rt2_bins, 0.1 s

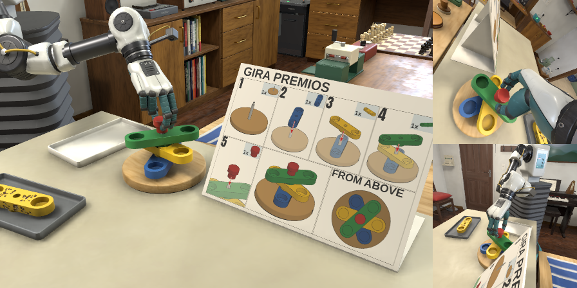R 493 -544 136, -1 0 -100, 48 -88 0, 39, tips 16 19 125, 25 74 125, 6 74 125, -10 42 56, -22 42 51. Base. Camera 531 -1498 544, 8 89 -44, 100 -9 0

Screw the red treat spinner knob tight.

0 128 128 128 128 128 167 139 128 128 128 128 128 128 128 128 128 128 128 129 128 128 129 128 128 128
